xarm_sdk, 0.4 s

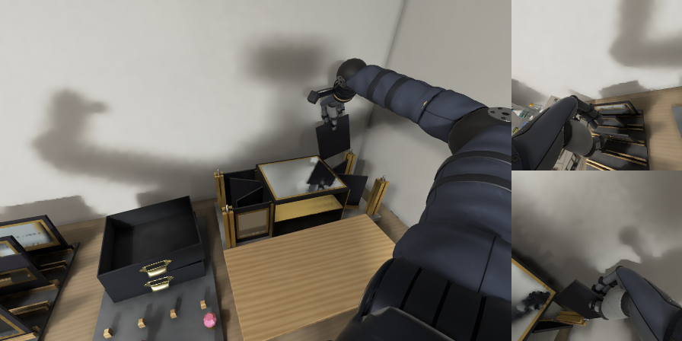R 466 -743 287, -15 -28 -95, 88 -48 1, 0, tips 15 40 125, 24 55 125, 6 56 125, -10 43 56, -22 42 51. L 702 125 299, 5 2 -100, -99 -10 -6, 17, tips 15 -31 125, 24 -63 126, 6 -63 126, -10 -40 66, -22 -39 59. Base. Head -43 35. Camera 115 -61 609, 60 -56 -57, -68 -73 0
right.set_servo_cartesian([465.9, -742.6, 287.1, 179.6, 18.4, 61.3])
right.set_gripper_position(4)
right.move_thumb(14.8, 40.1, 125.0)
right.move_index(24.0, 55.4, 125.3)
right.move_middle(6.1, 55.8, 125.5)
right.move_ring(-9.9, 42.7, 56.0)
right.move_little(-22.1, 42.1, 50.6)
left.set_servo_cartesian([702.3, 124.9, 299.3, -176.8, 0.9, -84.1])
left.set_gripper_position(151)
left.move_thumb(15.0, -31.1, 124.5)
left.move_index(24.1, -63.1, 125.7)
left.move_middle(5.9, -63.2, 125.9)
left.move_ring(-9.9, -39.8, 66.0)
left.move_little(-21.7, -38.6, 59.5)
base.move(0.0, 0.0, 0.0)
head.move(-43.0, 34.9)

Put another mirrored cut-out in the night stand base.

right.set_servo_cartesian([462.2, -749.6, 285.7, 179.9, 13.8, 61.3])
right.set_gripper_position(0)
right.move_thumb(15.8, 51.1, 121.0)
right.move_index(22.7, 50.1, 123.7)
right.move_middle(5.6, 51.3, 123.1)
right.move_ring(-10.0, 43.0, 56.0)
right.move_little(-21.7, 42.1, 50.5)
left.set_servo_cartesian([702.4, 125.1, 299.3, -176.8, 0.9, -84.1])
left.set_gripper_position(149)
left.move_index(24.1, -63.2, 125.7)
left.move_middle(5.9, -63.6, 125.9)
left.move_ring(-9.9, -39.7, 65.9)
left.move_little(-21.5, -38.6, 59.6)
